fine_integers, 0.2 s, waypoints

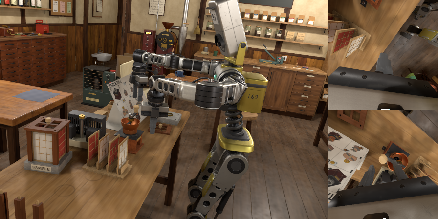R 484 21 249, 0 0 -100, -59 81 0, 50. L 359 280 192, 0 0 -100, -98 -21 0, 0. Base. Camera 237 1341 663, 7 -94 -33, -99 -12 11
48387,2108,24893,9661,-29883,58,5019,35866,28021,19238,24396,-19782,40,0,0,0,0

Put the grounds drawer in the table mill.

48376,2116,24862,9496,-29924,-16,5019,35868,28011,19240,24345,-19894,55,15,-789,-10,812
